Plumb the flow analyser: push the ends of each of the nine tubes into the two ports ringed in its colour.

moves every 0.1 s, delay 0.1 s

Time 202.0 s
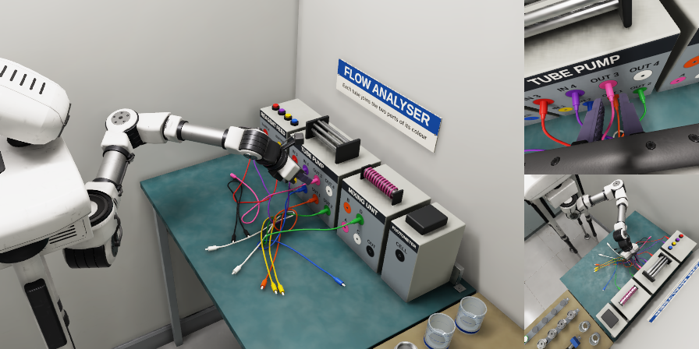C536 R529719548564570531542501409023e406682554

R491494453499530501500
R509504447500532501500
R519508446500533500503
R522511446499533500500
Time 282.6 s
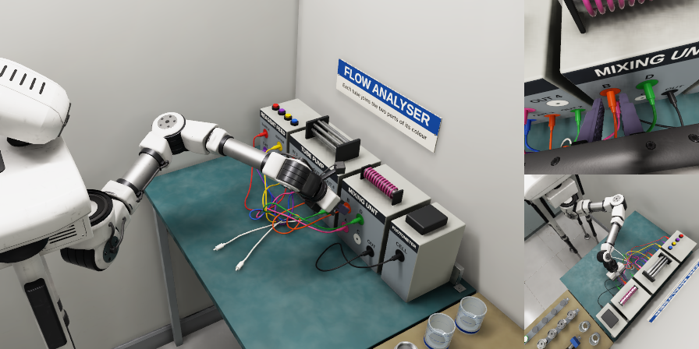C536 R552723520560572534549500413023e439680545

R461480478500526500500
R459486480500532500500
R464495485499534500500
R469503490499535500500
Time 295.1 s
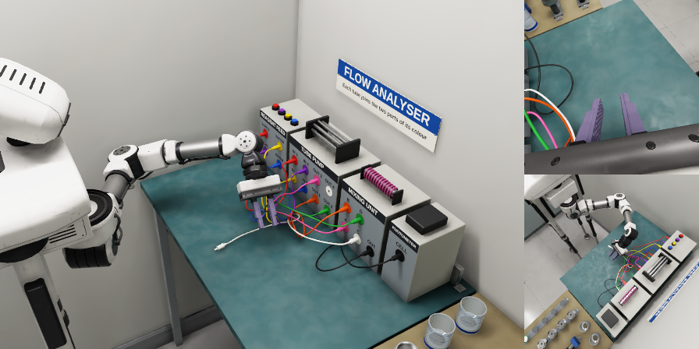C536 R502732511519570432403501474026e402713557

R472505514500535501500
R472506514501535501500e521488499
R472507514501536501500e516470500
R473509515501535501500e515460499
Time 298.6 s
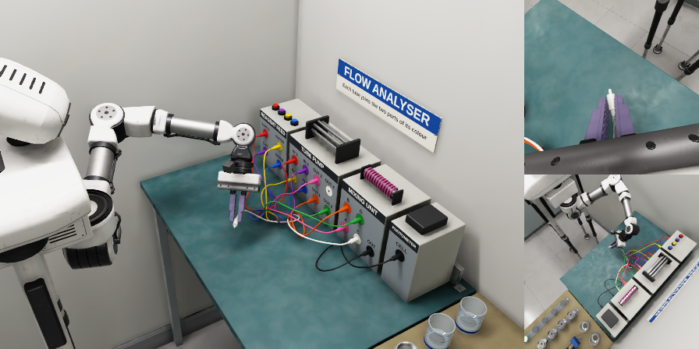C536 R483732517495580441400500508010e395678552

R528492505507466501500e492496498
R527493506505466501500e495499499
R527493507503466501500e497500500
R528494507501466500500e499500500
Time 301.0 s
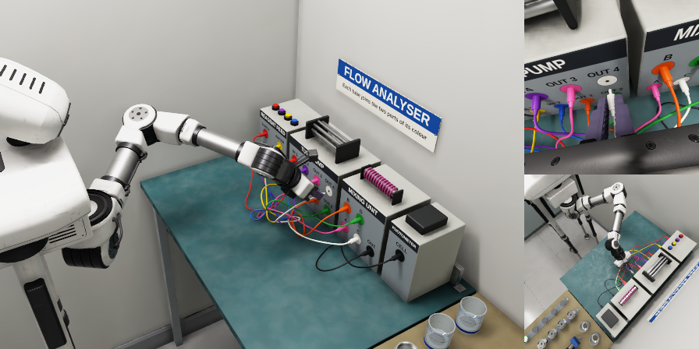C536 R539725537562570535549500413010e419677551

R505499504
R507500504
R507500504
R508500504
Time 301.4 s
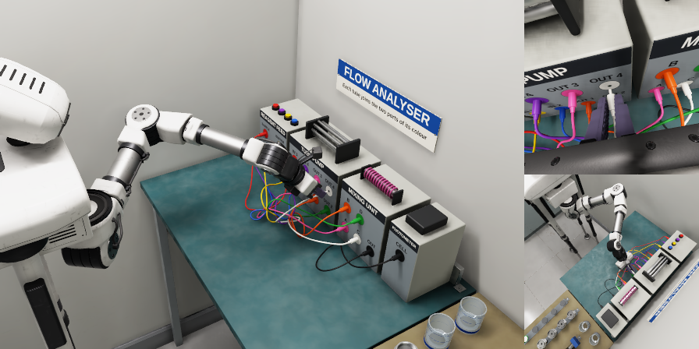C536 R541725538560573534550500413010e421677550

R509500505500500499500
R511500506501500498500
R514500508502500496500
R517501510503500495500
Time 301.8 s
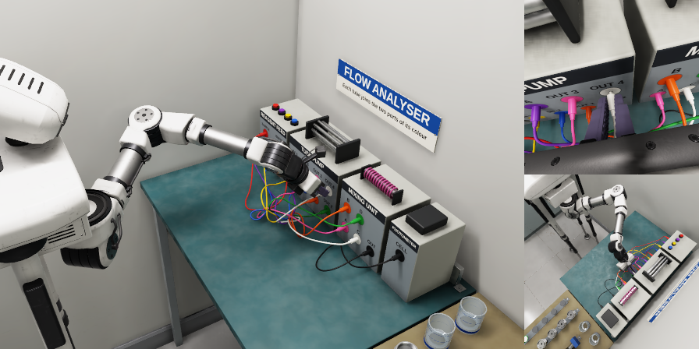C536 R543725539559573534550500414010e423678550

R517501509
R512500507
R509500505501501497500
R505500503501501498500
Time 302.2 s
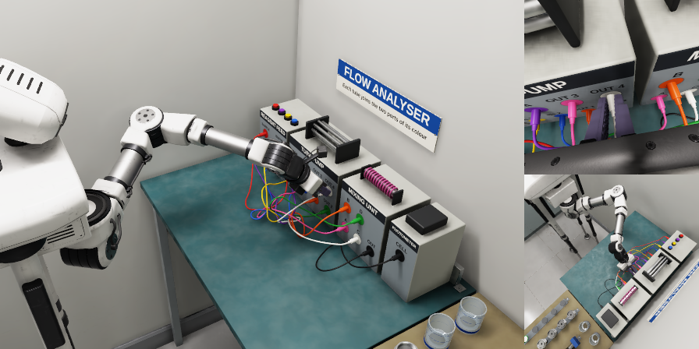C536 R544725540560572535550500414010e424678550

R502500501500500499500
R499500499500500500500
R498500499
hold
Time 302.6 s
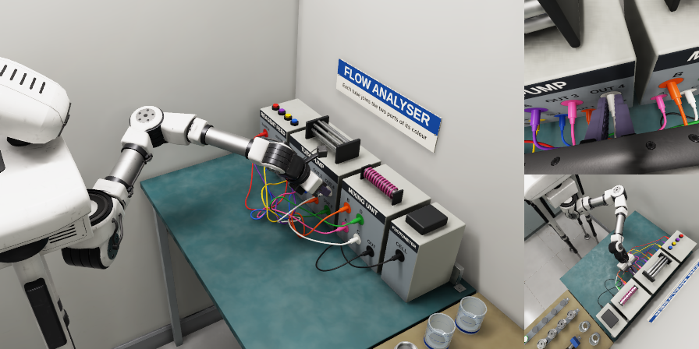C536 R544725540560572535550500413010e424678550

hold
R499500499499500500513
hold
R498500499
R498500499500500501500
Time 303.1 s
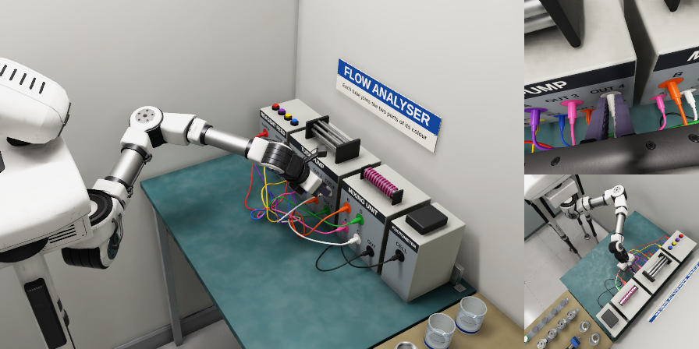C536 R544725540560572534550499413011e423679550

hold
hold
hold
hold
R495495497
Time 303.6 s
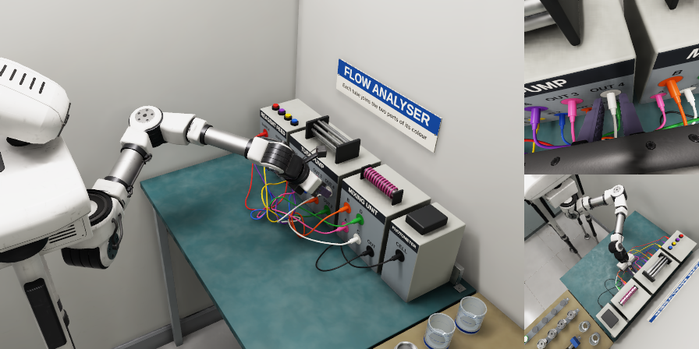C536 R543725540560573534550500413023e423678550

R488489493500500500506
R475479486e482498503
R464471480500500500511e476496503
R457469475499500502500e473495503
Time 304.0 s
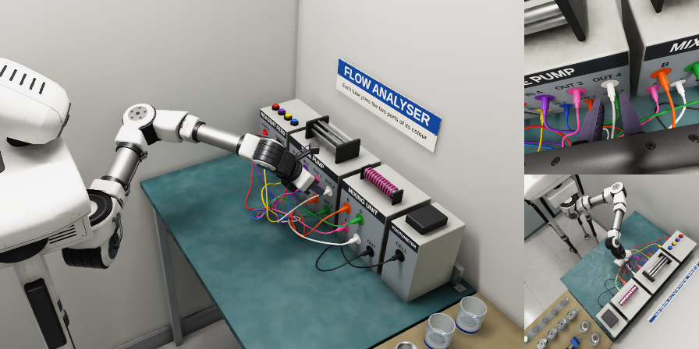C536 R536719536560572534550500413023e419677551

R455470473498500503515e476499503
R453474473497500505500e477497501
R452476473496500507504e477489498
R451477472495500509500e478485496
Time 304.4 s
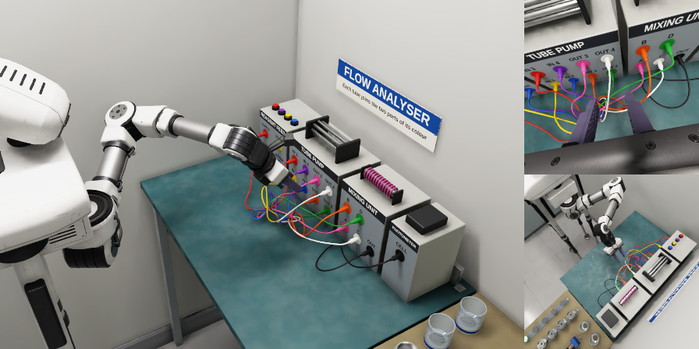C536 R518707525556576532550500413042e408676552

R452478472495500509500
R458482476496500507500
R467487481497500506500
R482493489
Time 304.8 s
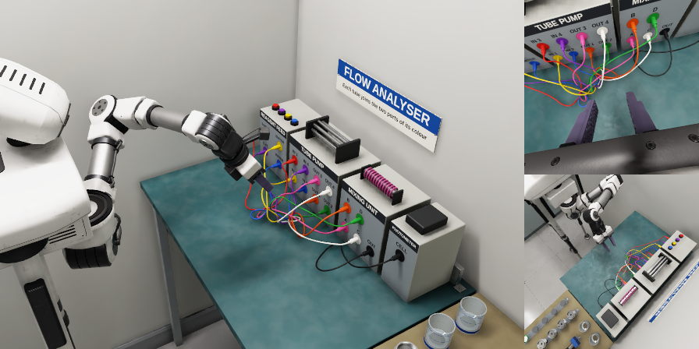C536 R499699514548583528550500413042e400670550

R494497495499500502503
hold
R500500500
hold
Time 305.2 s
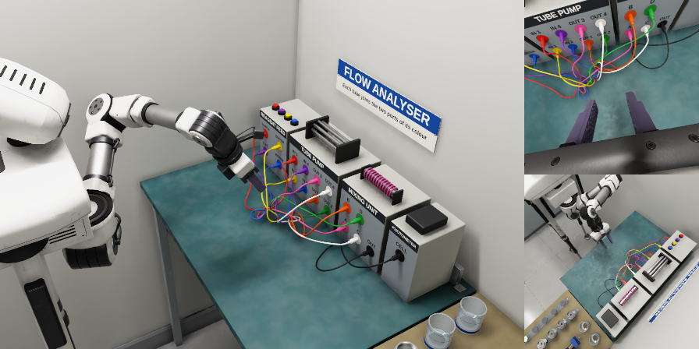C536 R496697512546585527550500413042e398669549

R500501500500500500503
hold
hold
hold
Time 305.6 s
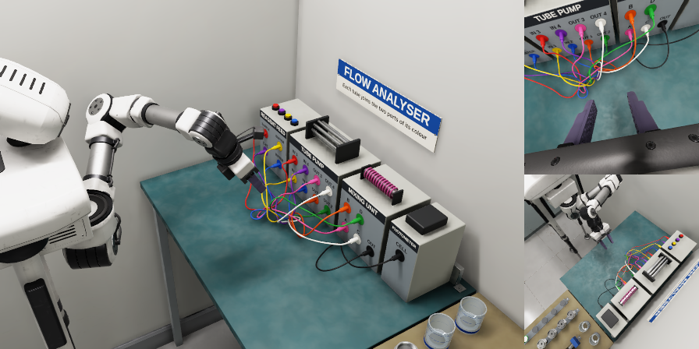C536 R496698512546585527550500413045e398669549

hold
hold
hold
hold
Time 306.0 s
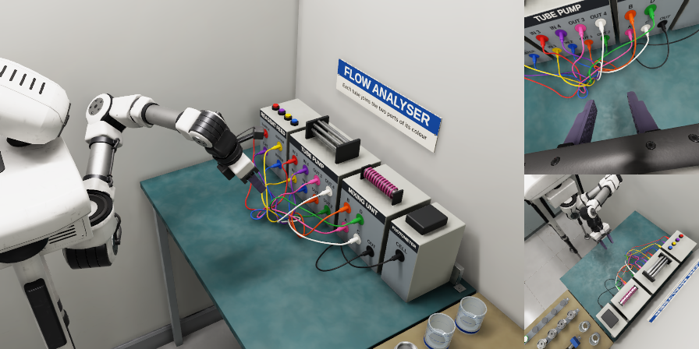C536 R496698512546585527550500413045e398669549

hold
hold
hold
hold
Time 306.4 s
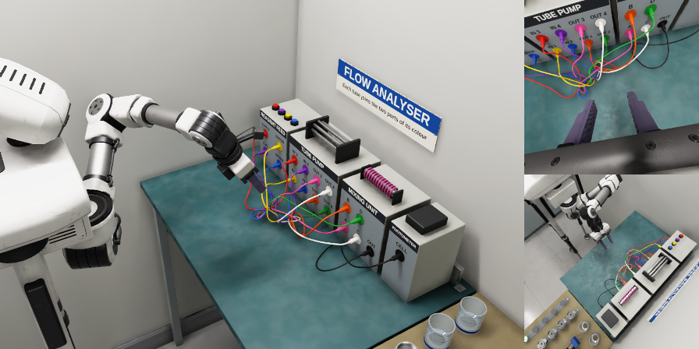C536 R496698512546585527550500413045e398669549

done
